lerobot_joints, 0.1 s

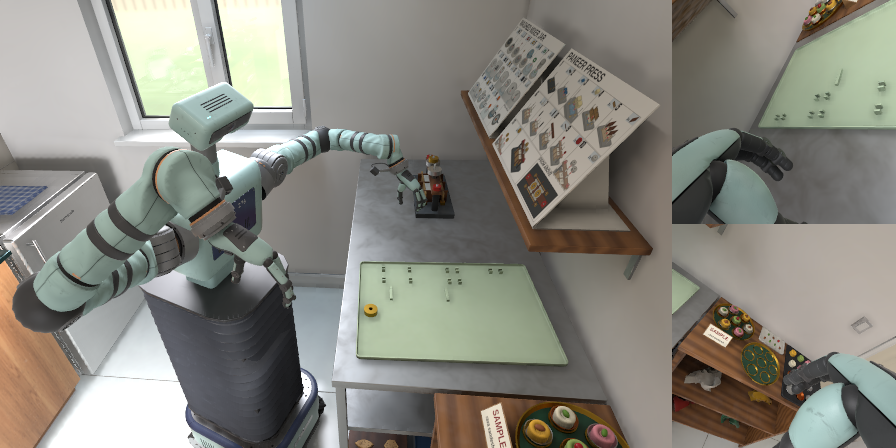R joints 114 92 -58 99 137 -118 77, 456 -326 437, 0 0 -100, 100 0 0, 81, tips 13 -10 103, 18 89 104, 3 90 105. L joints 1 85 15 111 102 -74 30, 451 443 140, 1 1 -100, -98 19 0, 52, tips 12 -7 105, 20 -71 105, 6 -72 105. Torso joints 230. Base. Camera 784 -685 874, -39 72 -57, 89 45 -4
{"right_j1.pos": 114.0, "right_j2.pos": 91.6, "right_j3.pos": -58.4, "right_j4.pos": 99.5, "right_j5.pos": 136.9, "right_j6.pos": -118.3, "right_j7.pos": 76.8, "right_grip.pos": 100, "right_thumb_x.pos": 12.6, "right_thumb_y.pos": -10.4, "right_thumb_z.pos": 103.3, "right_index_x.pos": 17.8, "right_index_y.pos": 89.0, "right_index_z.pos": 104.3, "right_middle_x.pos": 3.4, "right_middle_y.pos": 89.6, "right_middle_z.pos": 105.3, "left_j1.pos": 1.2, "left_j2.pos": 85.0, "left_j3.pos": 15.1, "left_j4.pos": 110.6, "left_j5.pos": 102.1, "left_j6.pos": -73.7, "left_j7.pos": 30.5, "left_grip.pos": 64, "left_thumb_x.pos": 12.3, "left_thumb_y.pos": -7.1, "left_thumb_z.pos": 104.5, "left_index_x.pos": 20.4, "left_index_y.pos": -71.4, "left_index_z.pos": 105.5, "left_middle_x.pos": 5.5, "left_middle_y.pos": -71.6, "left_middle_z.pos": 105.3, "t1.pos": 230.3, "forward.pos": 0.0, "left.pos": 0.0, "turn_left.pos": 0.0}

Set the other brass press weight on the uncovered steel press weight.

{"right_j1.pos": 113.8, "right_j2.pos": 91.7, "right_j3.pos": -58.4, "right_j4.pos": 99.5, "right_j5.pos": 136.7, "right_j6.pos": -118.1, "right_j7.pos": 76.7, "right_grip.pos": 100, "right_thumb_x.pos": 12.6, "right_thumb_y.pos": -10.3, "right_thumb_z.pos": 103.3, "right_index_x.pos": 17.8, "right_index_y.pos": 89.0, "right_index_z.pos": 104.3, "right_middle_x.pos": 3.4, "right_middle_y.pos": 89.6, "right_middle_z.pos": 105.3, "left_j1.pos": 9.1, "left_j2.pos": 84.6, "left_j3.pos": 5.1, "left_j4.pos": 115.9, "left_j5.pos": 99.1, "left_j6.pos": -71.8, "left_j7.pos": 33.4, "left_grip.pos": 64, "left_thumb_x.pos": 12.4, "left_thumb_y.pos": -6.9, "left_thumb_z.pos": 104.5, "left_index_x.pos": 20.4, "left_index_y.pos": -70.9, "left_index_z.pos": 105.5, "left_middle_x.pos": 5.6, "left_middle_y.pos": -71.8, "left_middle_z.pos": 105.4, "t1.pos": 230.9, "forward.pos": -0.1, "left.pos": 0.1, "turn_left.pos": 0.0}
